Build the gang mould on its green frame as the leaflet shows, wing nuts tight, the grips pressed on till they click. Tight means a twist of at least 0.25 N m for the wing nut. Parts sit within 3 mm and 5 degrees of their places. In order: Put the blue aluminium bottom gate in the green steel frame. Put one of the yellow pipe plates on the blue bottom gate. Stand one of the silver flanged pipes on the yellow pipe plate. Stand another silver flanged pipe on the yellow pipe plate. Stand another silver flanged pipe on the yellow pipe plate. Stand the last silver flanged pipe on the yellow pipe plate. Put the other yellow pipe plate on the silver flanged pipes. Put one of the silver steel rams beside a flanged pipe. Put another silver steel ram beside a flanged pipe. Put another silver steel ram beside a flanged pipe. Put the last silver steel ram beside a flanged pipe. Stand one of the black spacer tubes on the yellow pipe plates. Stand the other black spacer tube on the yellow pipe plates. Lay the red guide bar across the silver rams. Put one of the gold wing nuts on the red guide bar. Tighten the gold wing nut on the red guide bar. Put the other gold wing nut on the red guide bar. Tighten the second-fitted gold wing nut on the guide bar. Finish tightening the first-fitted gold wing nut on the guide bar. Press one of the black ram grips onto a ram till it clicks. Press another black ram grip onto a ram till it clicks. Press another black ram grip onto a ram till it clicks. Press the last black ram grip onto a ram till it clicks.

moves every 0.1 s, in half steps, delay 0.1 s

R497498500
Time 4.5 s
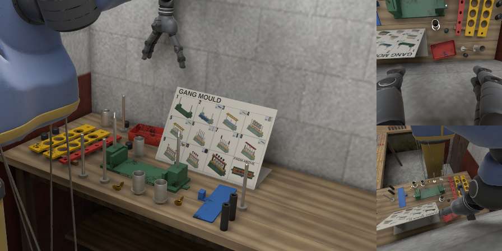C523 R478626717500600500418500557152t500408677i515590678m485590678e521498625

R496498499 B497503500
B489511500
R493496498 B478522500
B469532499
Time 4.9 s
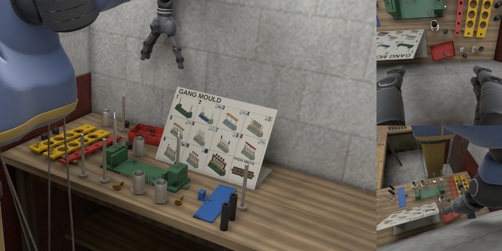C523 R475626716499600499418500557152t500408677i515590678m485590678e519498624

B463538499
B459541499
B458542500
B463538500
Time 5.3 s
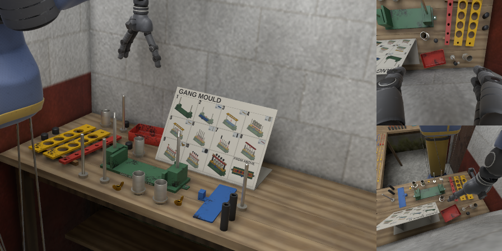C523 R451625712500600500418500558152t500408677i515590678m485590678e498497621

B469531500
B478521500
B489510500
hold
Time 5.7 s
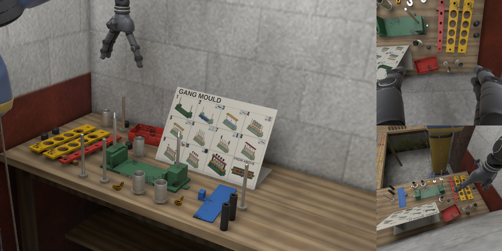C523 R436625709500600499418500558152t500408677i515590678m485590678e480498617

hold
hold
hold
hold
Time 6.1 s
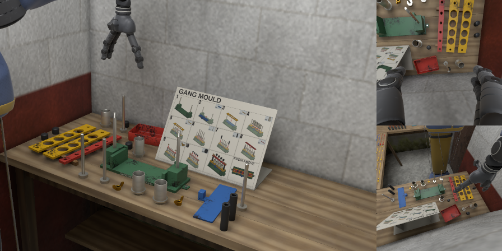C523 R437626709499600499418500558152t500408677i515590678m485590678e479498617

hold
hold
hold
Rt500503500i500497500m500497500
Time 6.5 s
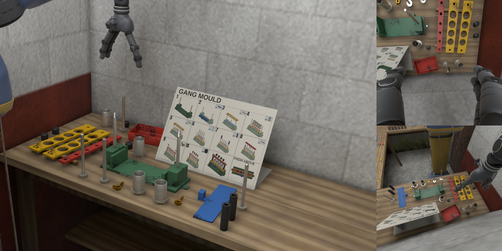C523 R436625709500600500418500558152t500408677i515590678m485590678e479498617

Rt500512500i500489500m500489500
Ri500488500m500488500
Rt500510499i500489499m500489499
Rt500508499i500490499m500490499
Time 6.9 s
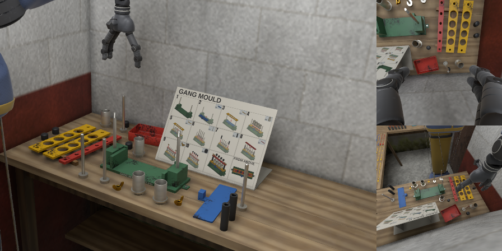C523 R436626709500600500418500558137t500419677i515579679m485579679e479498617

Rt500507500i500489500m500489500
Rt500506500i500488500m500488500
Rt500506500i500488500m500488500
R496496499t500507500i500488500m500488500
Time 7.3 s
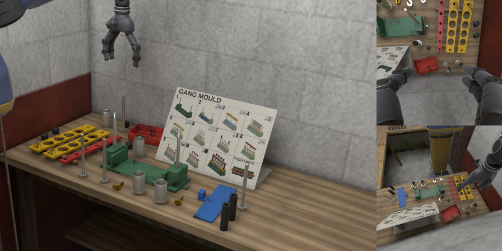C523 R436626709500600500418500558115t500428677i515566678m485566678e479498617

Rt500508500i500488500m500488500
Rt500508500i500488500m500488500
Rt500509500i500488500m500488500
R497498500t500509500i500488500m500488500
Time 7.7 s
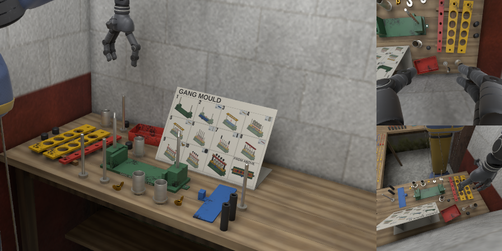C523 R436625709500600500418500558092t500437677i515552678m485552678e479498617

Rt500510500i500488500m500488500
Rt500510500i500488500m500488500
Rt500510500i500488500m500488500
Rt500512500i500488500m500488500
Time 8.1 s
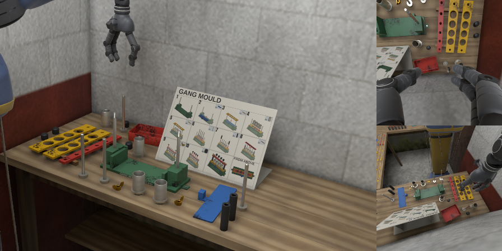C523 R436625709500600500418500558067t500448677i515538678m485538678e479498617

Rt500512500i500490500m500490500
Rt500512500i500495500m500495500
Rt500512500i500496500m500496500
Rt500512500i500498500m500498500
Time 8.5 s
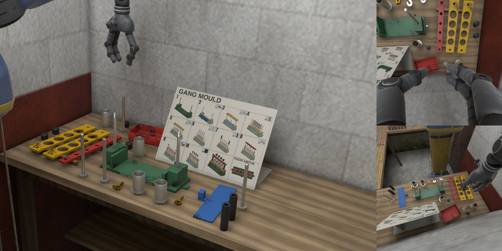C523 R436625709500600500418500558042t500462677i515527678m485527678e479498617

Rt500505499i500494499m500494499
Rt500502500i500499500m500499500
Rt500505499i500497499m500497499
Rt500512497i500493498m500493498
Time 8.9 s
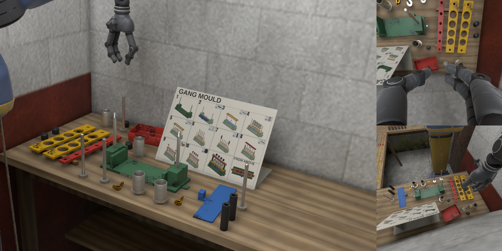C523 R436625709500600500418500558031t500470676i515524678m485524678e479498617

Rt500501500i500501500m500501500
Rt500498501i500503501m500503501
hold
Ri500503501m500503501
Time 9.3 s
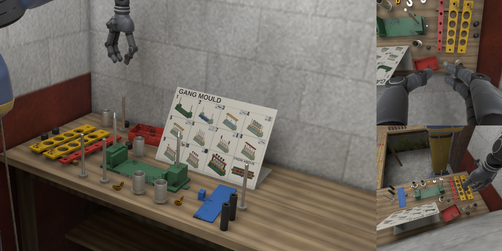C523 R436625709500600500418500558027t500474676i515524678m485524678e479498617

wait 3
R497496497
R509482483
R523468464500502500500
R547470434500504500500
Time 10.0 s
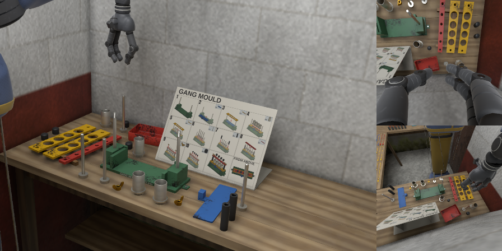C523 R438624707500600499418500558030t500473677i515525678m485525678e480497616

R566484410500506500500e563488419
R576498401500506500500e568494409
R576504398500506500500e566500405
R573510401499506499500e563508405
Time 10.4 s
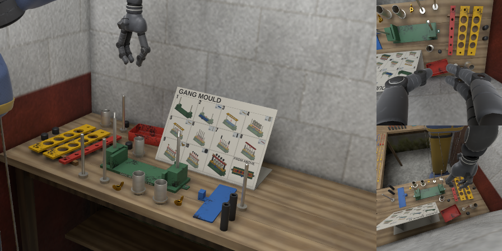C523 R452621689500600501421499561030t500473677i515525678m485525678e493493599

R573514401497506500500e558514407
R573518401497506500500e556514400
R573520401499506501500e552518399
R573524401500506500500e547524402
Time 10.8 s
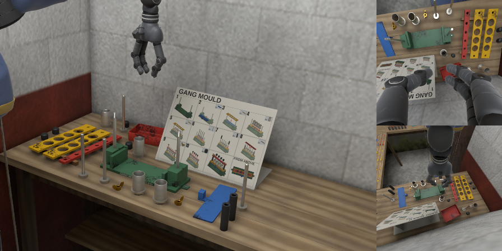C523 R468625668500600500423500564030t500473677i515525678m485525678e505495578

R576528401499506499500e544526399
R573534401499508499500e539530400
R571538403499506499500e535532401
R568542406499506499500e531536403
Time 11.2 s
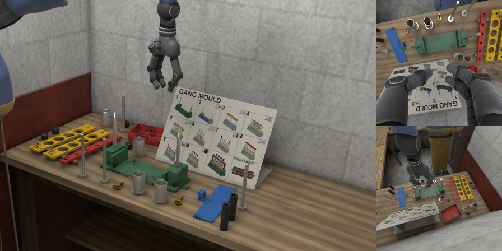C523 R484632647499600500427499568030t500473677i515525678m485525678e515499555

R571548406499506499500e527540404
R569552408499506499500e524546407
R566558410500506500500e522560406
R562564417500506500500e521576407
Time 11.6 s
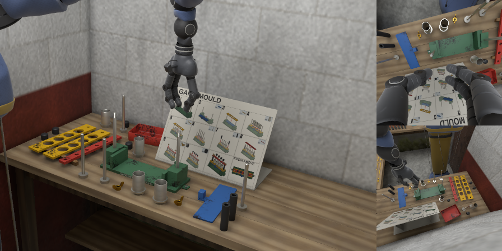C523 R499642628500600500429500571030t500473677i515525678m485525678e521507535

R556568423
R552576427499504499500
R550584431500506497500
R545594440e505550456
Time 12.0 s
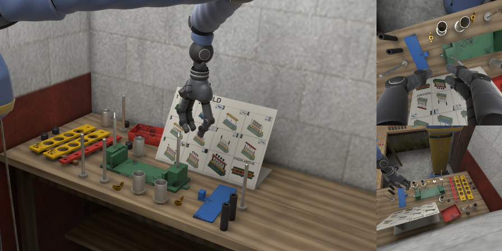C523 R512658612499600500432499573030t500473677i515525678m485525678e524521518

R539604445500504497500e505548473
R530608459e504550493
R522616468501502499500e504556504
R513602482
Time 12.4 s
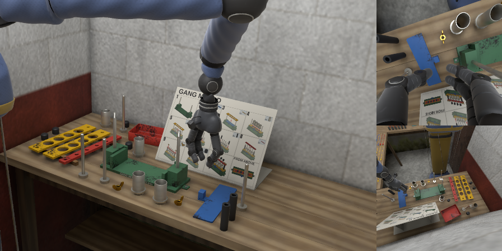C523 R520681601499600499434500575030t500473677i515525678m485525678e525531513

R504578490e503568497
R499546496e499562490
R497518497
hold
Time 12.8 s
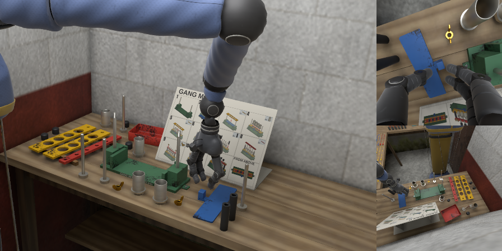C523 R522696599500600500434500575030t500473677i515525678m485525678e525543513

hold
hold
hold
R497496500
R496494499
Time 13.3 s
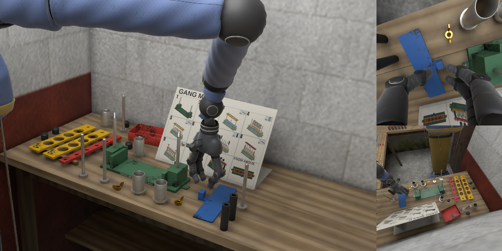C523 R522696599500600500434500575030t500473677i515525678m485525678e525543513

R494492500
hold
hold
hold
R499518499
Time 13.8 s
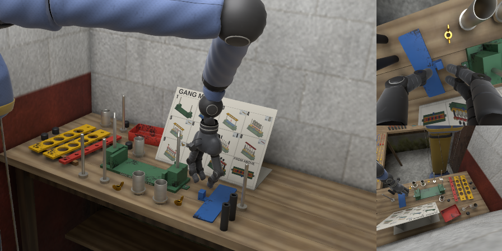C523 R521695600500600500434500575030t500473677i515525678m485525678e525543512

R499536501497502500500e500540508
R497542500e498550507
R497538500e497546503
R497528500e497534500
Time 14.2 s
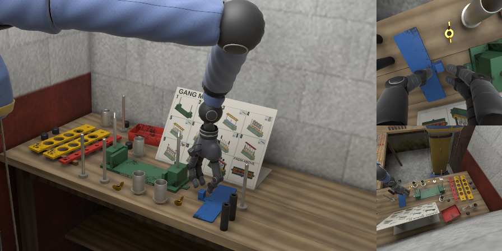C523 R521702600500600499435501576030t500473677i515525678m485525678e525549514

R496524499e499528501
R497510500e499518499
hold
hold
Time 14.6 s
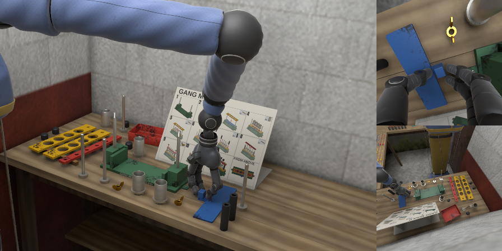C523 R521707600500600499435501576030t500473677i515525678m485525678e525554514

R497498500
Rt500504500i500496500m500496500
Rt500505500i500495500m500495500
Rt500505500i500495500m500495500
Rt500505500i500495500m500495500
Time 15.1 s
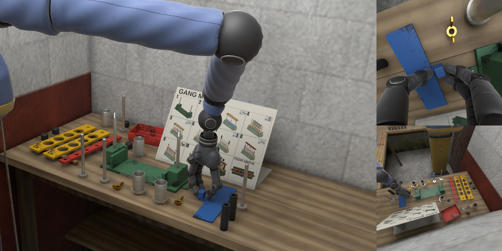C523 R521707600500600499435501576024t500475677i515523678m485523678e524555514

Rt500505500i500495500m500495500
Rt500505500i500495500m500495500
Rt500505500i500500499m500495500
Rt500501500m500495500
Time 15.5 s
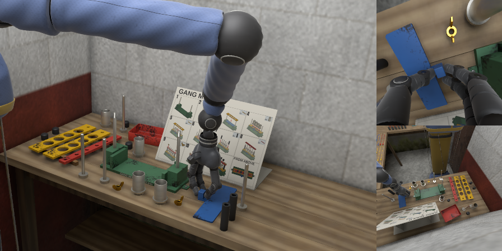C523 R521707600500600499435500576014t500481677i515519679m485517678e524555514

Rm500495500
Rt500499500m500495500
Rm500494500
Rt500505498i500498499m500497498
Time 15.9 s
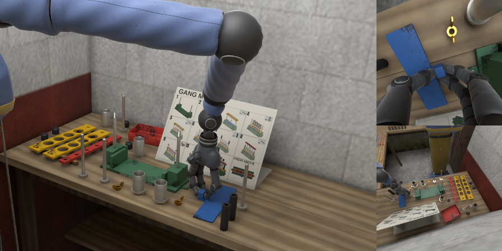C523 R521707599500600499435500576011t500482677i515520678m485512678e525555514

Rt500515494i500490497m500491496
Rt500524489i500483494m500485492
R497492500t500521490i500482493
R497476500t500520490i500480492
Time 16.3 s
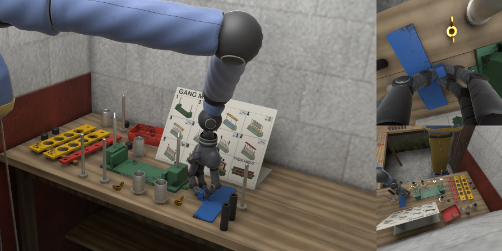C523 R521708599500600499435500576003t500486675i515520678m485503675e524555514

R497452500t500515493i500482493m500497499
R496420501501498499500t500516492i500480493
R493396501500496500500t500519491i500478492m500496499e500456472
R486384503499492499500t500522489i500476491m500494497
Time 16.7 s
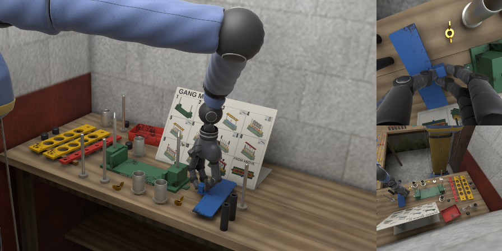C523 R521699600500600500434500575001t500487675i515520678m485500674e524551510

R479382507499488499500t500523488i500475490m500493496
R467386509497482500500
R459390512497476500500e499460496
R447396515497466500500e500458506
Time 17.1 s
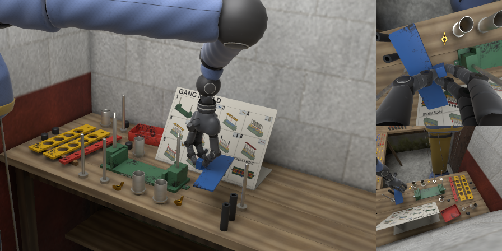C523 R517676601500600500428500569000t500487675i515520678m485499674e524542503

R438402519497460500500e501462510
R426412522497454500500e503464520
R420424524497450500500i500474489m500494497e502470531
R418436524497446500500e502472540
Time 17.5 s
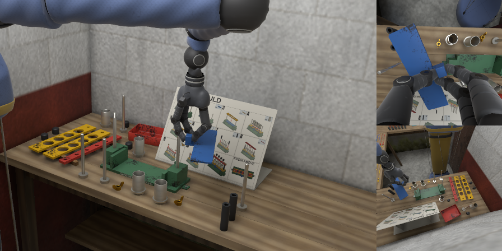C523 R505656604500600500412500547000t500487675i515520678m485499674e524534505

R415450524497446500500e504476541
R418460524500446500500e501470547
R415470524500446500500m500495498e498456558
R418478524500448500500e496462562
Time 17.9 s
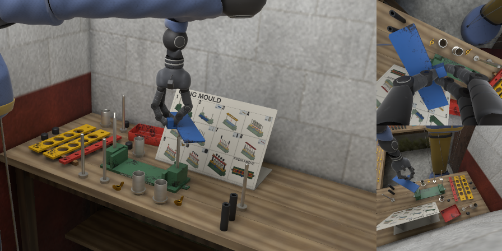C523 R489646609501600500401501510000t500487675i515520678m485499674e524527514

R418486524499448501500e496476562
R416494523499446501500e496488565
R418502522500448500500e496496565
R421514522500450500500e496506568
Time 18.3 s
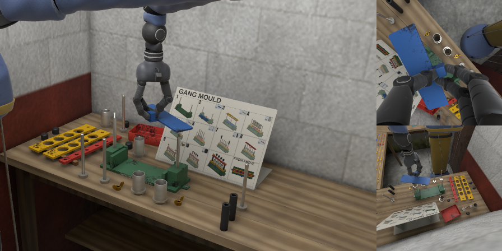C523 R472643614500600499404500472000t500487675i515520678m485499674e524521529

R428528520500454500500i500473488e493514571
R446540516500466500500
R465550509501480501500e503548525
R486570503503492500500
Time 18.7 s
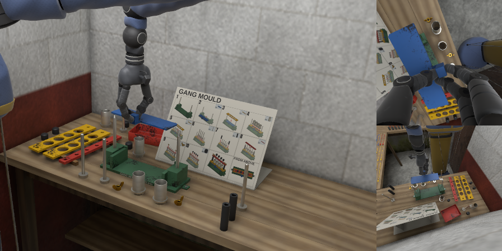C523 R458649619501600499418500443000t500487675i515520678m485499674e522522545

R496592499
R497604497
R499606499e501570510
R497588500m500496499e500556506
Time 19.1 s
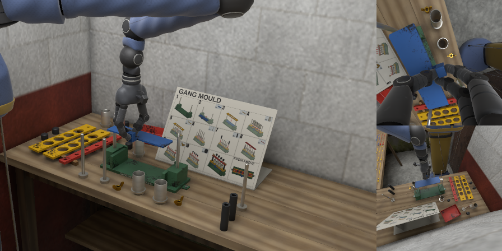C523 R456668619500600499420500440000t500487675i515520678m485499674e523537549

R499566499501500499500
R499538499
R497522497
R497506497
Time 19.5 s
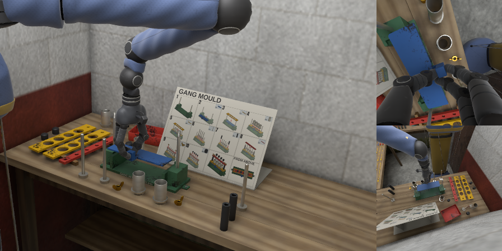C523 R456684619500600499420500440000t500487675i515520678m485499675e522546552

R499500499
hold
hold
R499502504503500497500
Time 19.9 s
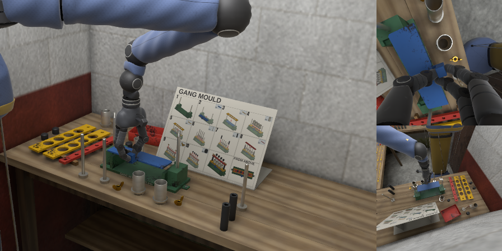C523 R456685619500600499420500440000t500487675i515520678m485499675e522547552

R501508507i500472487m500497498
R501510507503500497500
R500510508504500499500
R499514504504500499500
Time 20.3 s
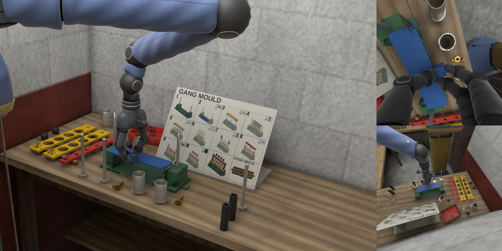C523 R457687620502600501420502440000t500487675i515520677m485499674e522549553

R499514501
R500510506
R504504513
R507500518
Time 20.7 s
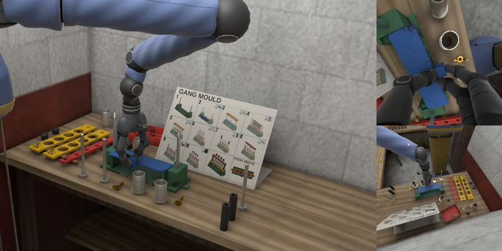C523 R457691622502600502420503440000t500487675i515520677m485499674e522551553

R508498520e496496510
R508496520
R507494518
R503496509
